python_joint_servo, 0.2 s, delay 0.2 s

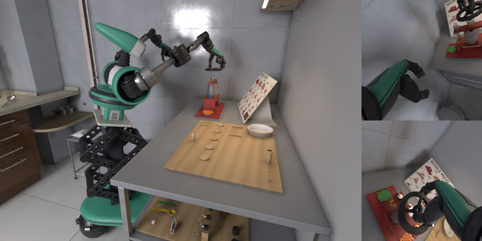R joints 134 10 -101 49 -93 83 -127, 692 -73 301, 0 0 -100, 97 -25 0, 60, tips 15 10 125, 24 85 126, 6 85 125, -10 43 56, -22 42 51. L joints 150 66 -93 113 93 -93 48, 468 244 338, 6 0 -100, -100 -1 -6, 40, tips 15 -19 124, 23 -74 125, 6 -75 125, -10 -40 66, -21 -39 59. Torso joints 164. Base. Camera -169 -1243 447, 42 84 -35, 89 -45 0
right.servo_j([2.336, 0.173, -1.765, 0.864, -1.629, 1.447, -2.221])
right.gripper.move(0.060)
right.move_thumb(0.015, 0.010, 0.125)
right.move_index(0.024, 0.085, 0.126)
right.move_middle(0.006, 0.085, 0.125)
right.move_ring(-0.010, 0.043, 0.056)
right.move_little(-0.022, 0.042, 0.051)
left.servo_j([2.621, 1.157, -1.615, 1.980, 1.630, -1.617, 0.833])
left.gripper.move(0.040)
left.move_thumb(0.015, -0.019, 0.124)
left.move_index(0.023, -0.074, 0.125)
left.move_middle(0.006, -0.075, 0.125)
left.move_ring(-0.010, -0.040, 0.066)
left.move_little(-0.021, -0.039, 0.059)
torso.move(0.164)
base.move(0.000, 0.000, 0.000)

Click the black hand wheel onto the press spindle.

right.servo_j([2.324, 0.216, -1.764, 0.925, -1.632, 1.424, -2.177])
right.gripper.move(0.045)
right.move_thumb(0.016, 0.030, 0.123)
right.move_index(0.023, 0.076, 0.125)
right.move_middle(0.006, 0.075, 0.123)
right.move_ring(-0.010, 0.042, 0.056)
right.move_little(-0.021, 0.041, 0.052)
left.gripper.move(0.041)
left.move_middle(0.006, -0.074, 0.125)
